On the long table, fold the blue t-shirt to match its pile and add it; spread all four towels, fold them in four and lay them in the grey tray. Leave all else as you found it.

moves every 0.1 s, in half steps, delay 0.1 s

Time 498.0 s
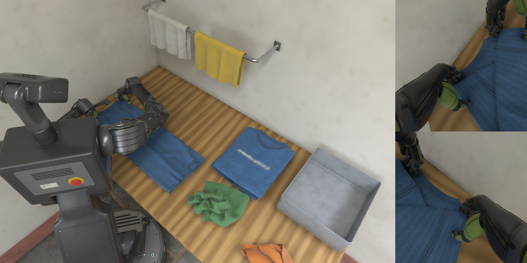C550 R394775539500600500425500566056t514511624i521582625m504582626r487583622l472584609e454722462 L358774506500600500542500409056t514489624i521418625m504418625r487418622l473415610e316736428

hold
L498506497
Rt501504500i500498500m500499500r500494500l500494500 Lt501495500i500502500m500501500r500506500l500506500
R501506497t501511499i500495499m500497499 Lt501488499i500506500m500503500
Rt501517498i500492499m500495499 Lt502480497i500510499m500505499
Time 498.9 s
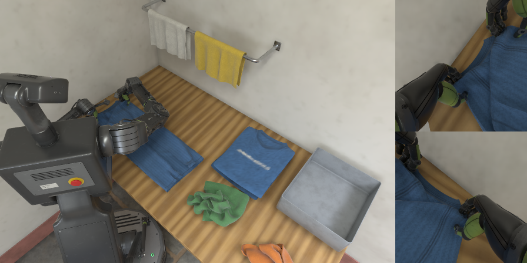C550 R394776539500600500425500566028t515530622i521570624m504575624r487574622l472576609e454722462 L358774506500600500542500409024t516468622i521431624m504426624r487427622l473425610e315737427

R501504494t500499501m500496501r500494500l500495500 L499504496t499506501i500498500m500501500r500500499l500500499
Rt500498501r500495500l500495500 Lt499512502i500495500m500498500r500496500l500496500
Rt500497501m500497500r500496500 Lt499513503i500494501m500497501r500495500l500495500
Rt500497501l501497500 Lt499514502i500494501m500497501
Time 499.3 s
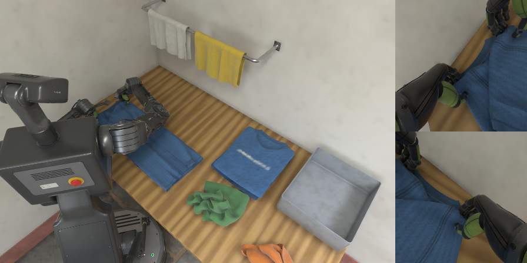C550 R394776539500600500425500566026t515530623i521569625m504572625r487568622l472570609e454722462 L358774506500600500542500409032t515473623i521427625m504426625r487425622l473424609e315737427

Rt500496501i500501501 L498506494t499513502
Rr500499500 Lt500512501i500497501
Rt500496501l500499500 Lt500510501
R502506496t500496501 Lt501499500i500501500m500501500r500506500l500506500
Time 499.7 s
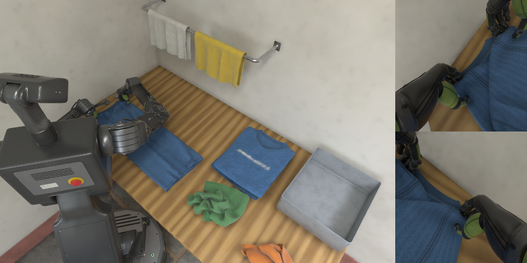C550 R394776539500600500425500566027t515529623i521570625m504571625r487566622l473568609e454722462 L358774506500600500542500409044t514482624i521424626m504424626r487424622l473422609e315737427

R504506495t500494501i500501500m500501500r500503500l500503500 Lt501490499i500505499m500503499
Rt500493501i500502500m500502500r500507500l500506500 L499506496t502482497i500508498m500505499
Rt500492501i500503500r500507500l500507500 Lt502479496i500510498m500505499
R502508496t500492502i500502500 Lt501486497i500507499m500504499r500502500l500502500
